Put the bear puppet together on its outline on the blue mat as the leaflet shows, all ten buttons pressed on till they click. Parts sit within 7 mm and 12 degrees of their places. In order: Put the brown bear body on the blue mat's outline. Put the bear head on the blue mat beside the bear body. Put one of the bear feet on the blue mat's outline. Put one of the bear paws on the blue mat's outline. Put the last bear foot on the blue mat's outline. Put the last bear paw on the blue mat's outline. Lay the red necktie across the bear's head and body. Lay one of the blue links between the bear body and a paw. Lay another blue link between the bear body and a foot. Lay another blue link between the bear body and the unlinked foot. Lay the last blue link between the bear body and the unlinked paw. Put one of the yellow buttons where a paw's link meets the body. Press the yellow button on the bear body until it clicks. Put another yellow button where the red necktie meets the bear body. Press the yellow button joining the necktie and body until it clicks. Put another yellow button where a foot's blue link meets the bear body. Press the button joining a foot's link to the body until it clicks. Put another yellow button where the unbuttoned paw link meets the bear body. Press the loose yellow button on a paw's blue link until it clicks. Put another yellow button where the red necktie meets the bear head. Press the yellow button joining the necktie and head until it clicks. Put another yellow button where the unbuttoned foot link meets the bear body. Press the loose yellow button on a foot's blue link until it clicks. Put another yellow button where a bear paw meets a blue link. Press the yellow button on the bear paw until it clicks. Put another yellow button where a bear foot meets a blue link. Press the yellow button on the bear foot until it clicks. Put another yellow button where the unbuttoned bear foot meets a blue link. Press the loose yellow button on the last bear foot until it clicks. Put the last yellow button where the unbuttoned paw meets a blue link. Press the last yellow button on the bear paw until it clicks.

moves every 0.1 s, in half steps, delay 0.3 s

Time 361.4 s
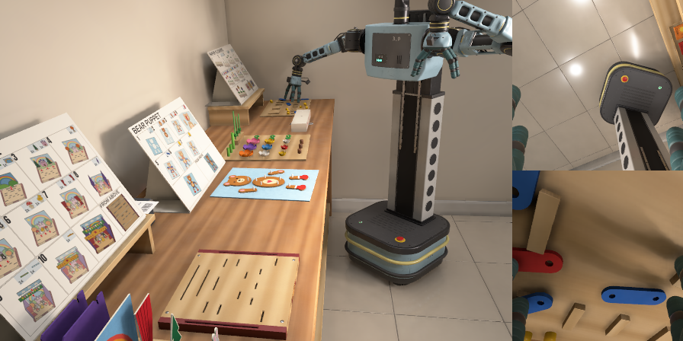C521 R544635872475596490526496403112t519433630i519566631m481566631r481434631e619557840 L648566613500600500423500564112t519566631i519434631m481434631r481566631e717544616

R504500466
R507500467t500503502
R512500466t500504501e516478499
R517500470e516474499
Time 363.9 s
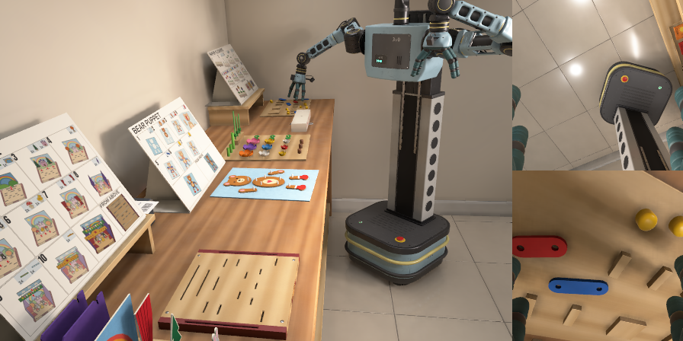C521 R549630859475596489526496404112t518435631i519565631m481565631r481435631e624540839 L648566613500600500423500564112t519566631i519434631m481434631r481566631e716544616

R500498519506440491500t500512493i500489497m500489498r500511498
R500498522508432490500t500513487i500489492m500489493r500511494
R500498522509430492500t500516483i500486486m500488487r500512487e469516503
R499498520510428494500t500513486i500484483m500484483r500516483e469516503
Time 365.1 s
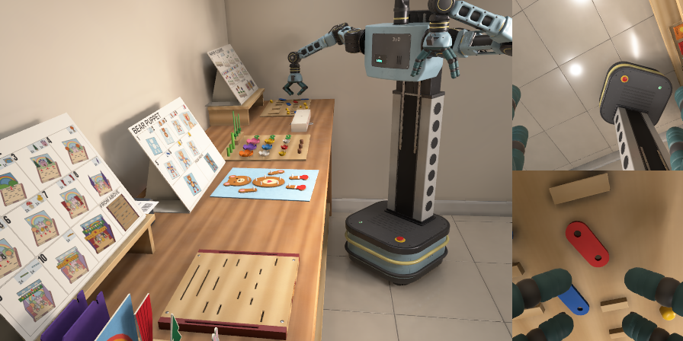C521 R549631867498599490594498466032t519476610i519524610m481524610r481476610e613546841 L648566613500600500423500564112t519566631i519434631m481434631r481566631e717544616

R503516515511448502500
R502516511508462502500t500499500
R503514508506474501500e504510500
hold
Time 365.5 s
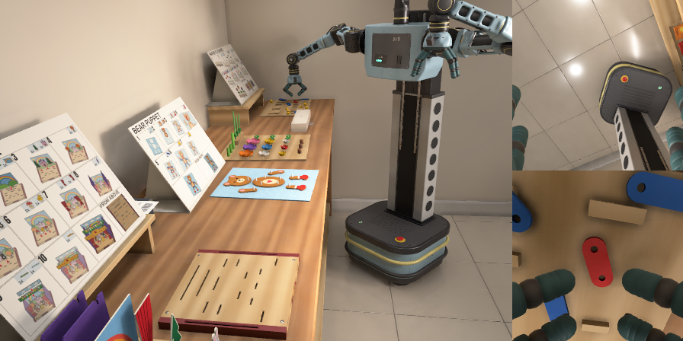C521 R549633870501600496600499504028t519479609i519523609m481521609r481477609e611546841 L648566613500600500423500564112t519566631i519434631m481434631r481566631e717544616

R501504502
hold
R500500500500498500500
R500500500
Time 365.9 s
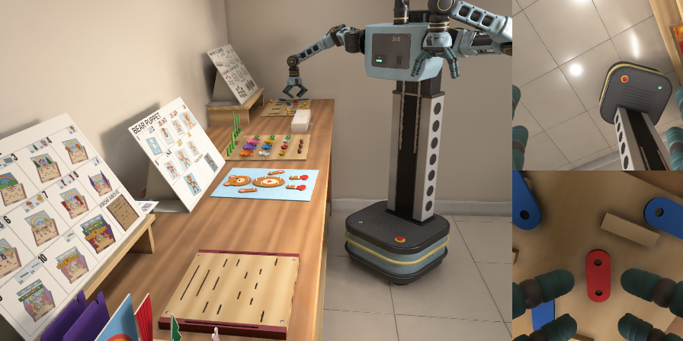C521 R549635872500600500598500522028t519478609i519522609m481522609r481477609e611548841 L648566613500600500423500564112t519566631i519434631m481434631r481566631e717544616

hold
hold
hold
R503512501
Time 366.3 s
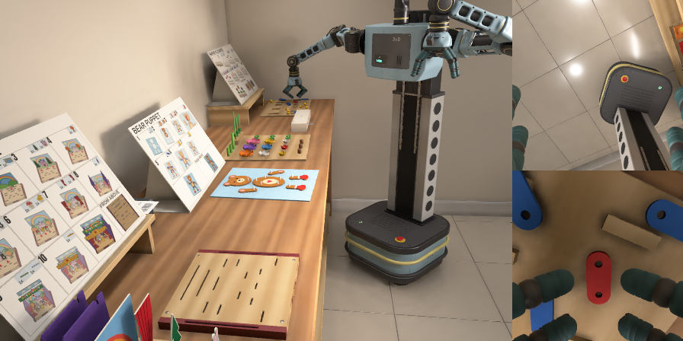C521 R549636872500600500597500523028t519478609i519522609m481522609r481477609e611548841 L648566613500600500423500564112t519566631i519434631m481434631r481566631e717544616

R503524501
R503532501
R500532500
R500526500
R500518500
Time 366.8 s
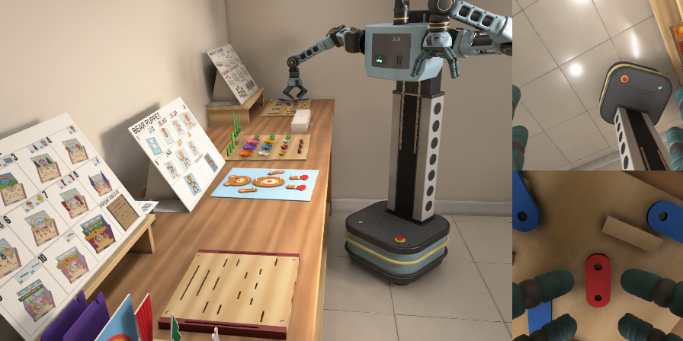C521 R549637872500600500597500523028t519478609i519522609m481522609r481477609e610549841 L648566613500600500423500564112t519566631i519434631m481434631r481566631e717544616

hold
R502504499
hold
hold
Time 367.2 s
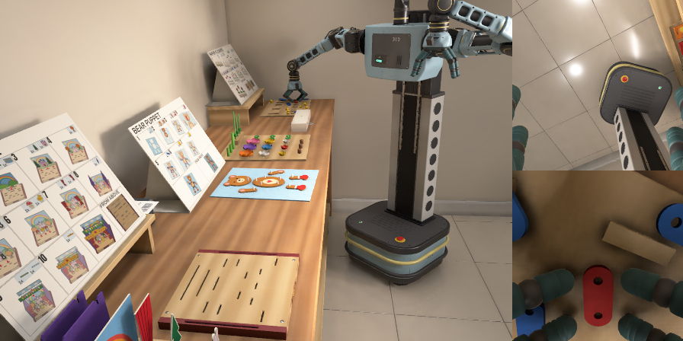C521 R549642872500600500597500524028t519478609i519522609m481522609r481477609e608551840 L648566613500600500423500564112t519566631i519434631m481434631r481566631e717544616

Rt500505500i500495500m500495500r500505500
hold
R500498500t500505500i500495500m500495500
Rt500505500i500495500m500495500r500505500
Rt500505500i500495500m500495500r500505500
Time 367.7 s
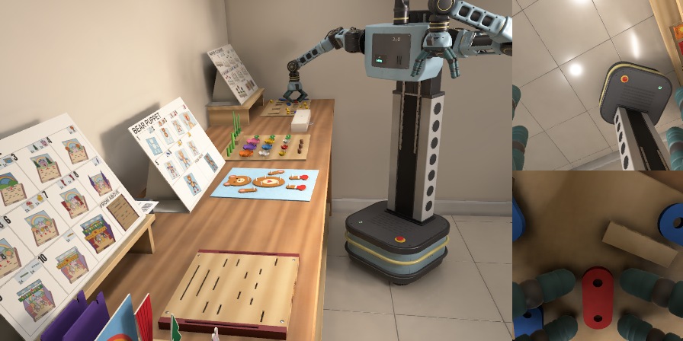C521 R549642872500600500597500524024t519480609i519520609m481520609r481479609e608551840 L648566613500600500423500564112t519566631i519434631m481434631r481566631e717544616

Rt500505500i500495500m500495500r500505500
Rt500505500i500495500m500495500r500505500
Rt500500499i500499500m500499500r500501500
Rt500501498i500497497m500497498r500502498
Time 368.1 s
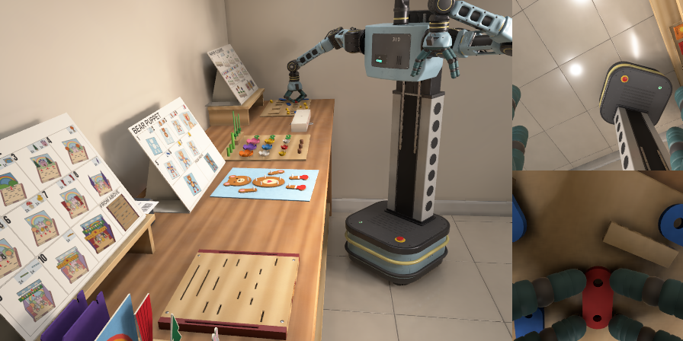C521 R549642872500600500597500524012t519486609i519515609m481515609r481485609e608551840 L648566613500600500423500564112t519566631i519434631m481434631r481566631e717544616

Rt500502497i500496496m500497497r500503497
Ri500495497m500496498r500504498
Rt500503499r500504498
hold
hold
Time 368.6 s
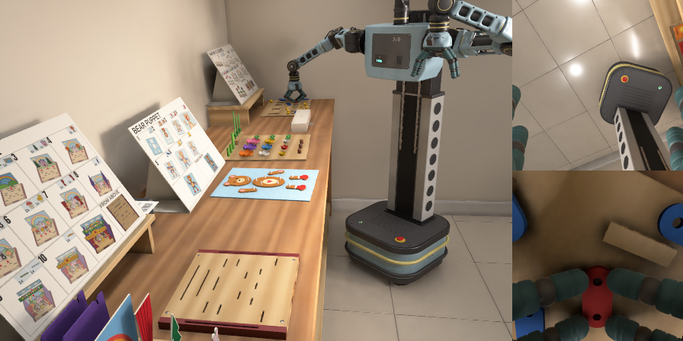C521 R549642872500600500597500524010t519487608i519514609m481513609r481486609e608551840 L648566613500600500423500564112t519566631i519434631m481434631r481566631e717544616

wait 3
R502496499
R502490499
R502476499
R502462499
R503448501
R503442501
R500450500e516482499
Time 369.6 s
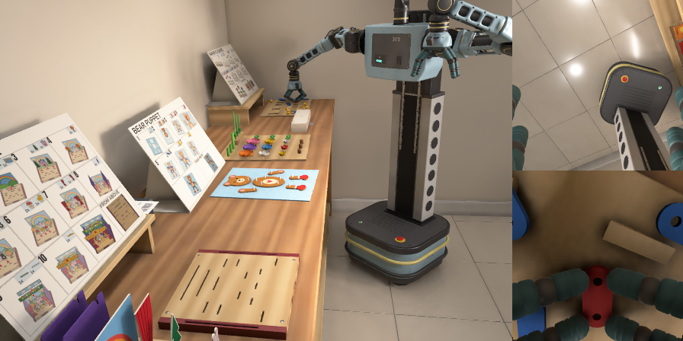C521 R549641872500600500597500523010t519487609i519513609m481513609r481486609e609550840 L648566613500600500423500564112t519566631i519434631m481434631r481566631e717544616

R500464500e513488499
R500480500e507500500
Re504500500
hold
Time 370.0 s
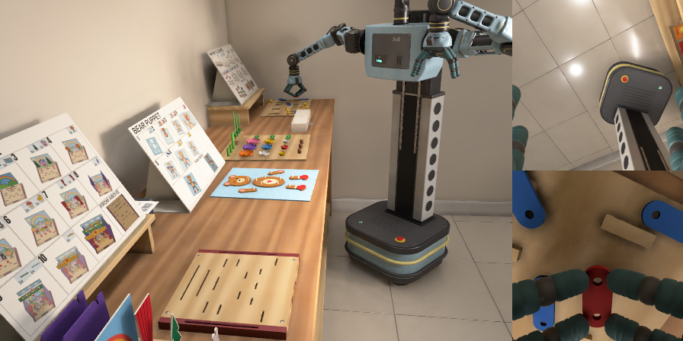C521 R549633872500600500597500523010t519487609i519513609m481513609r481486609e611546841 L648566613500600500423500564112t519566631i519434631m481434631r481566631e717544616

hold
R502498499
hold
B502501500
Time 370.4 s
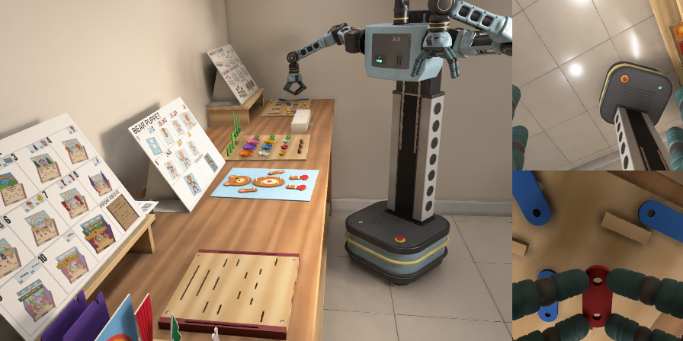C521 R549630872500600500597500524010t519487609i519513609m481513609r481486609e612546841 L648566613500600500423500564112t519566631i519434631m481434631r481566631e717544616

B506505500
B513512500
B520518500
B526524500
B532529500
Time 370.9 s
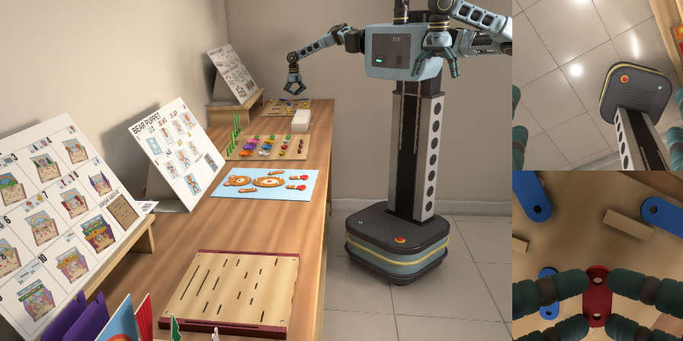C521 R549631871500600499597500524010t519487609i519513609m481513609r481486609e612546839 L647565612500600499423500564112t519566631i519434631m481434631r481566631e716544615

B538534500
B542537501
B546541501
B549544500
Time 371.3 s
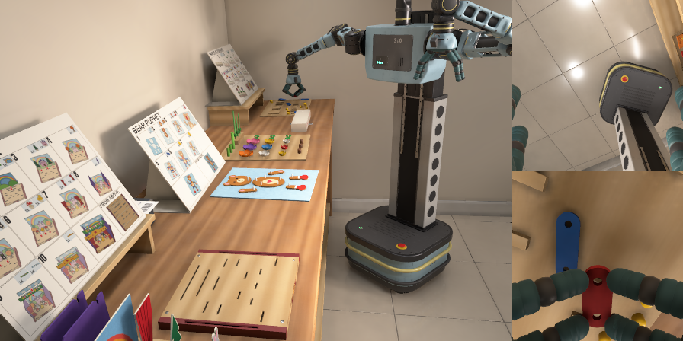C521 R546630855500600500597500524010t519487609i519513609m481513609r481486609e609545825 L644565595500600500423500564112t519566631i519434631m481434631r481566631e714544601

B552546500
B553547500
B553547500
B552547500
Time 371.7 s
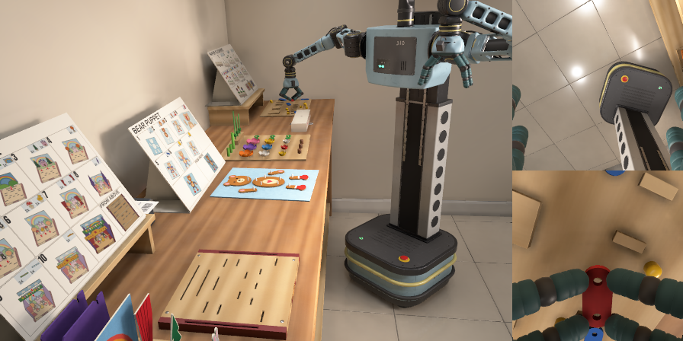C521 R540630828500600500597500524010t519487609i519513609m481513609r481486609e604546800 L639565569500600500423500564112t519566631i519434631m481434631r481566631e708544576

B551546501
B549543501
B546540500
B541537500
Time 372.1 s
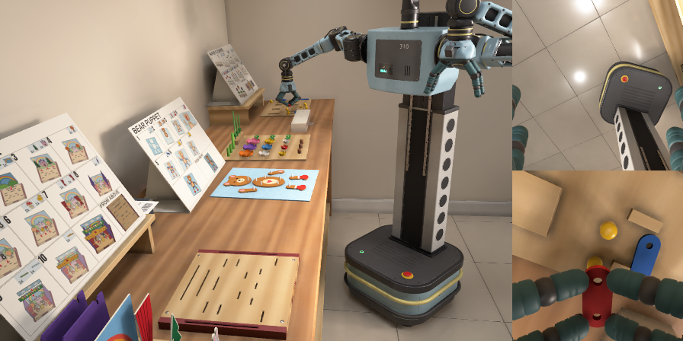C521 R534630798500600500597500524010t519487609i519513609m481513609r481486609e597546771 L633566539500600500423500564112t519566631i519434631m481434631r481566631e702544546

B536533500
B531527500
B525522500
B518516500
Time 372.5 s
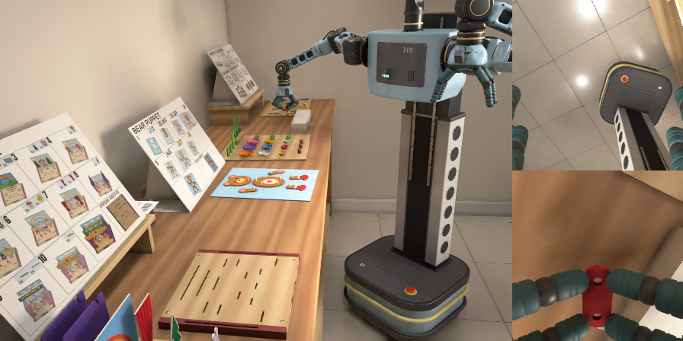C521 R528630773500600500597500524010t519487609i519513609m481513609r481486609e592546745 L627566514500600500423500563112t519566631i519434631m481434631r481566631e697544521

B511510500
Ri500495496m500497499 B505504500
hold
hold
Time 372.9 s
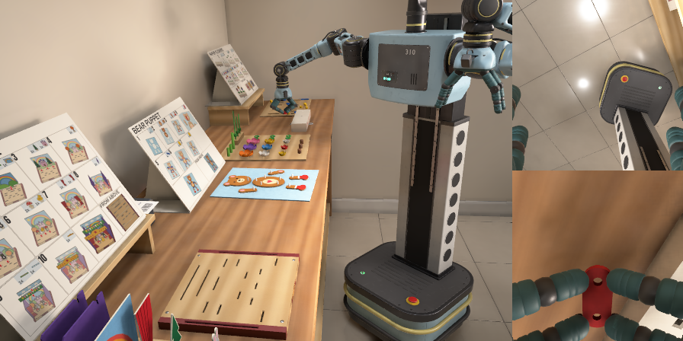C521 R526630760500600500597500524010t519487609i519513609m481513609r481486609e589546730 L625566501500600500423500563112t519566631i519434631m481434631r481566631e694544506

hold
hold
hold
hold
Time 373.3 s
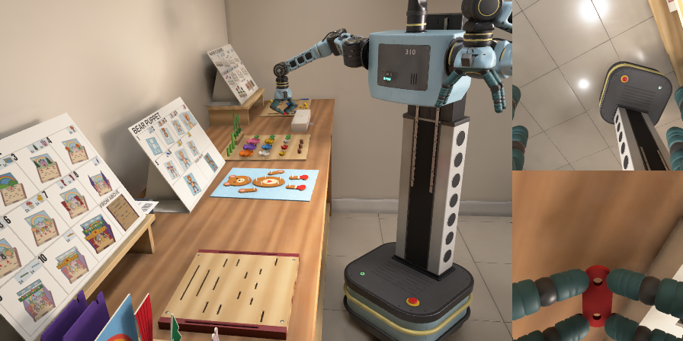C521 R526630760500600500597500524010t519487609i519513609m481513609r481486609e589546729 L625565501500600500423500563112t519566631i519434631m481434631r481566631e694544505

hold
R499496487
R493492471500498500500
R488486444500496500500
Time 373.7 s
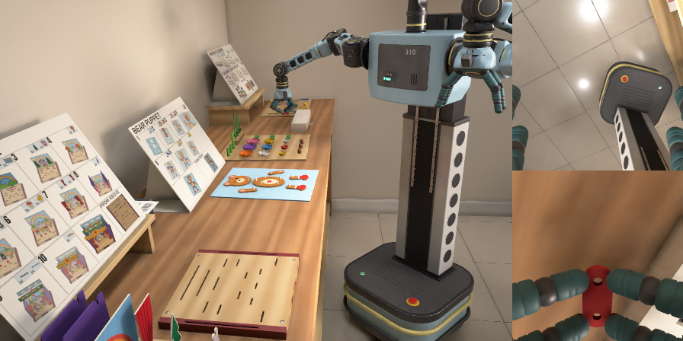C521 R526630760500600500597500524010t519487609i519513609m481513609r481486609e589546729 L625566501500600500423500563112t519566631i519434631m481434631r481566631e694544505

R482482416500490500500
R475482383500482500500
R467484357500474500500e496480498
R463486338498468501500e484488498
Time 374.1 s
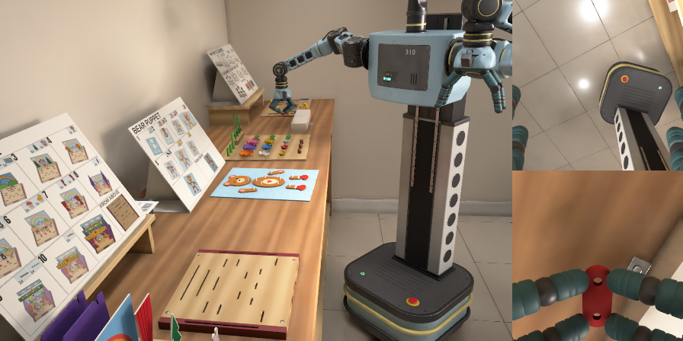C521 R524629755500600500597500525010t519487609i519513609m481513609r481486609e589544729 L625566501500600500423500563112t519566631i519434631m481434631r481566631e694544505

R461488332497464499500e473496498
R460490331497464499500e458502498
R462492330497464499500
R462492330498464501500
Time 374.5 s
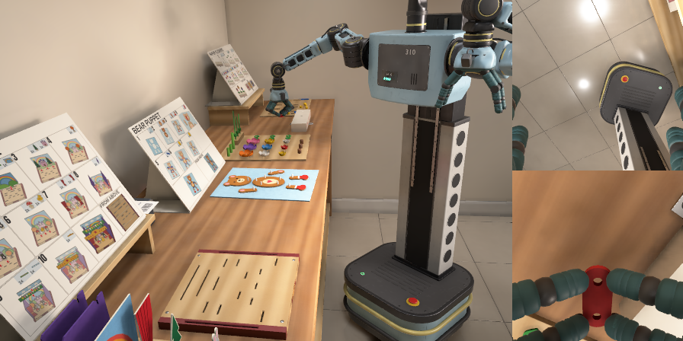C521 R519626732500600501592500538010t519487609i519513609m481513609r481486609e589540728 L625566501500600500423500563112t519566631i519434631m481434631r481566631e694544505

R462494330498462501500
R462496330498464501500
R462496330497464499500e396528472
R463498331497464499500e391538463
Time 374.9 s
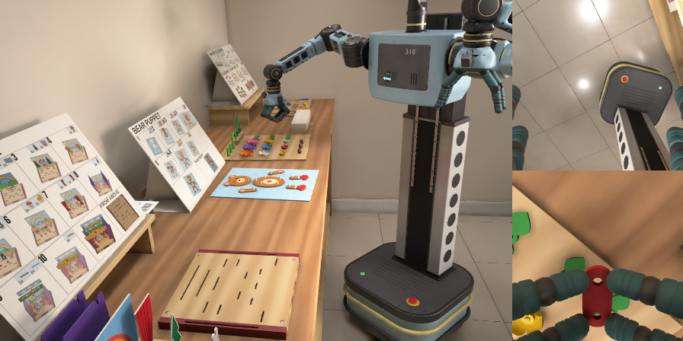C521 R513625705500600501583499556010t519487609i519513609m481513609r481486609e581541728 L625566501500600500423500563112t519566631i519434631m481434631r481566631e694544505

R463498331498464501500
R461498332498464501500
R461498332498464501500
R463500331498464501500
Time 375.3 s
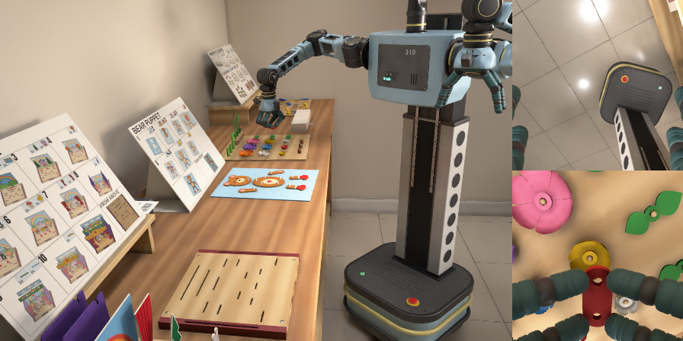C521 R506625678501600500570499572010t519487609i519513609m481513609r481486609e565544724 L625566501500600500423500563112t519566631i519434631m481434631r481566631e694544505

R463502331498464501500
R463504331498464501500
R463504331498464501500
R463506331499464503500
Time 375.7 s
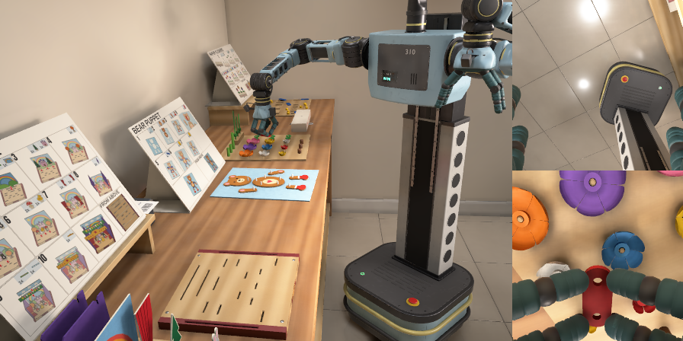C521 R500625651501600500554499584010t519487609i519513609m481513609r481486609e546551712 L625566501500600500423500563112t519566631i519434631m481434631r481566631e694544505

R463508331499464503500
R462512334499464503500e446524342
R463520338498466504500e461520340
R466530355498474504500
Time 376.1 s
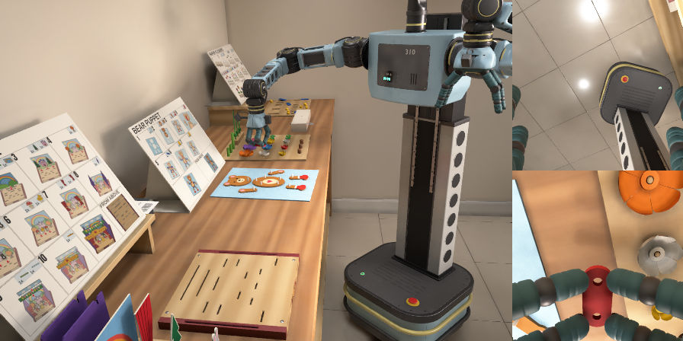C521 R494626623501600501536499593010t519487609i519513609m481513609r481486609e531557692 L625566501500600500423500563112t519566631i519434631m481434631r481566631e694544505

R472538378498484504500
R479536409
R484530439
R490520466
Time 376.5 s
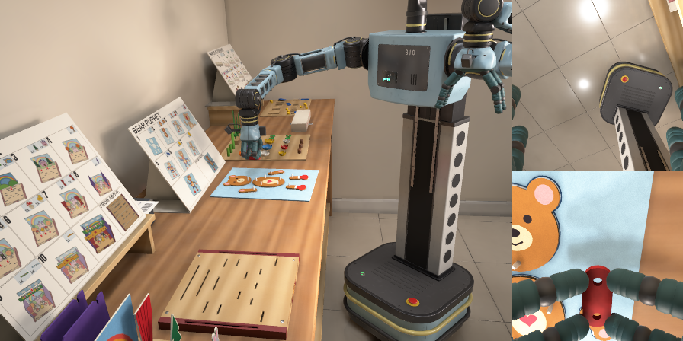C521 R488630598501600501519499598010t519487609i519513609m481513609r481486609e524561667 L625566501500600500423500563112t519566631i519434631m481434631r481566631e694544505

R495512484
R497506495
hold
hold
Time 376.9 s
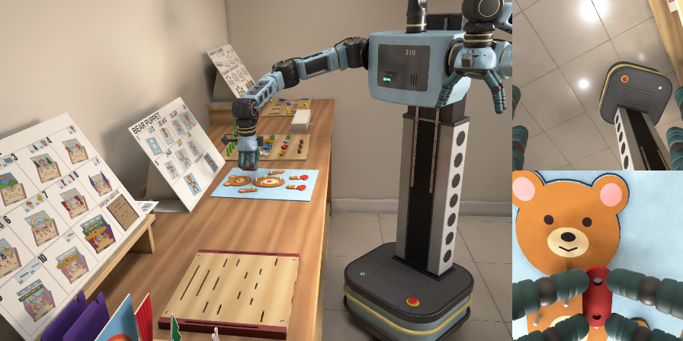C521 R486634587500600501517499599010t519487609i519513609m481513609r481486609e524564652 L625566501500600500423500563112t519566631i519434631m481434631r481566631e694544505

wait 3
R500498504
R502498506500498500500
hold
hold
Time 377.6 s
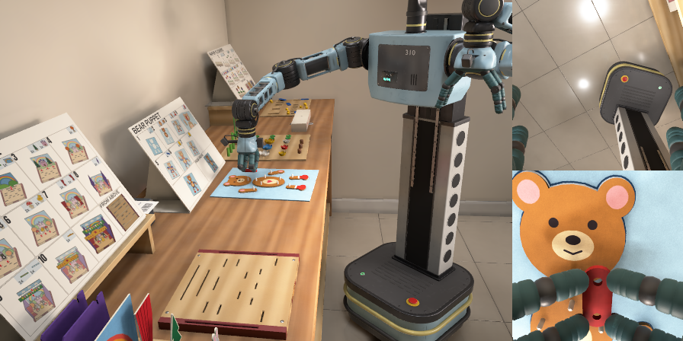C521 R485635586500600500517500599010t519487609i519513609m481513609r481486609e525564651 L625566501500600500423500563112t519566631i519434631m481434631r481566631e694544505

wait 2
R502498499500502500500
R502500496
R503500491500504500500
R504502488
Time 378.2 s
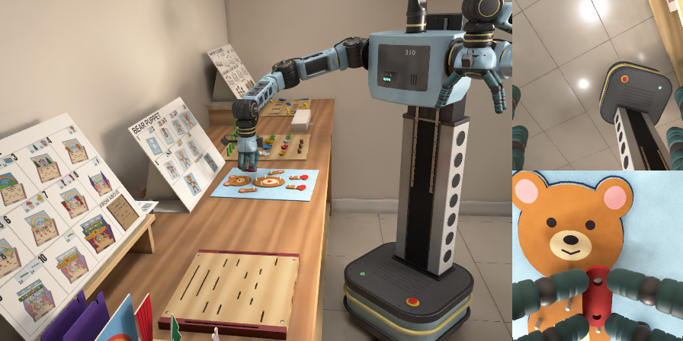C521 R486635587500600500516500599010t519487609i519513609m481513609r481486609e525564651 L625566501500600500423500563112t519566631i519434631m481434631r481566631e694544505

R504502488500504500500
R504502488500504500500
R506502487500504500500
R506502487498504501500
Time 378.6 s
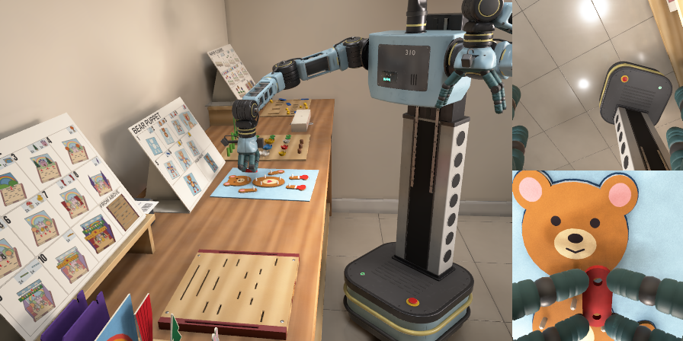C521 R486635585500600500518500598010t519487609i519513609m481513609r481486609e525564650 L625566501500600500423500563112t519566631i519434631m481434631r481566631e694544505

R504504488498504501500t500502499m500497497
R504504488500504500500
R502506489500504500500
R502506492
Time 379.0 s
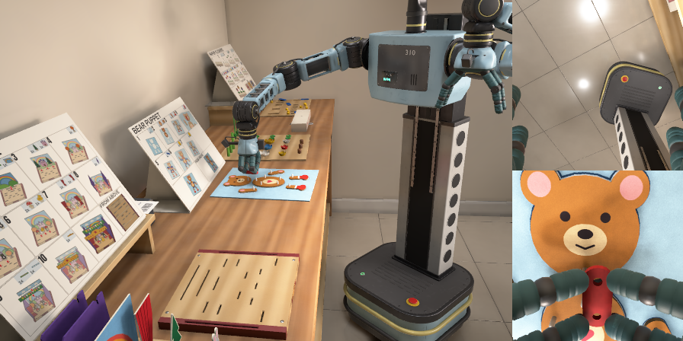C521 R486636583500600500520500598010t519487609i519513609m481513609r481486609e525565647 L625566501500600500423500563112t519566631i519434631m481434631r481566631e694544505

R502508496
R503508498
R503508501
R501508502
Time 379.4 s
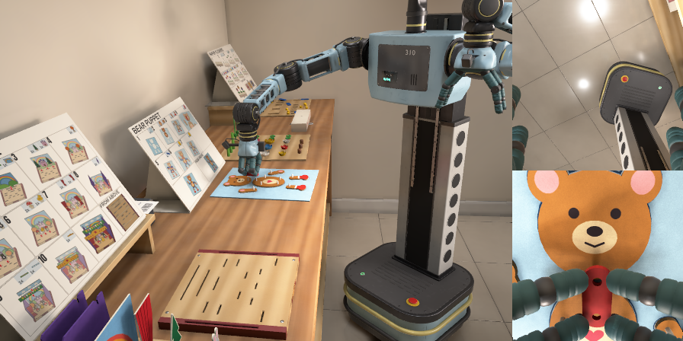C521 R487637581500600500522500598010t519487609i519513609m481513609r481486609e526565645 L625566501500600500423500563112t519566631i519434631m481434631r481566631e694544505

R499508503
R499508503
R501510502
R501510502
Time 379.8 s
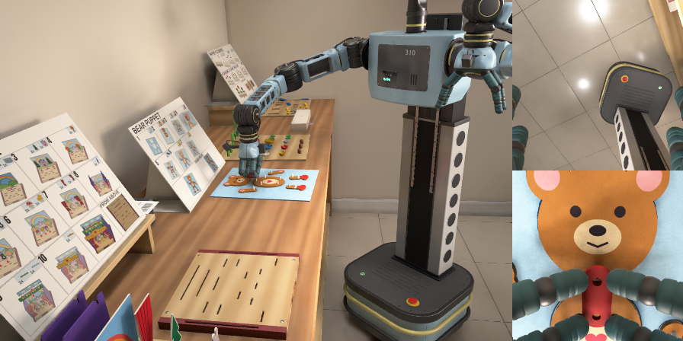C521 R487638580500600500522500597010t519487609i519513609m481513609r481486609e526566644 L625566501500600500423500563112t519566631i519434631m481434631r481566631e694544505

R501512502
R501510502
R502508503
R502504503t500503498m500498499r500505496
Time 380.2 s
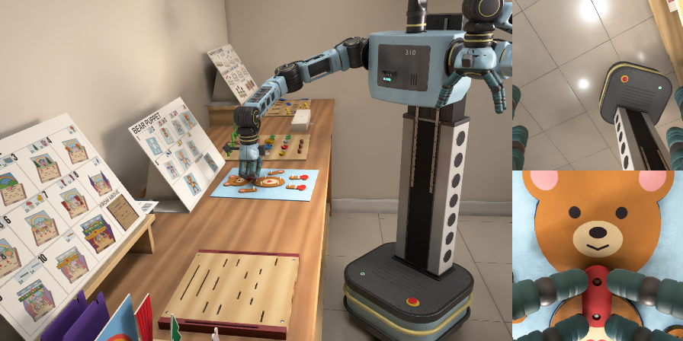C521 R487640580500600500522500597010t519487609i519513609m481513608r481486609e527567644 L625566501500600500423500563112t519566631i519434631m481434631r481566631e694544505

hold
hold
Rr500504497
R501498502t500501500i500498499m500499500r500502499
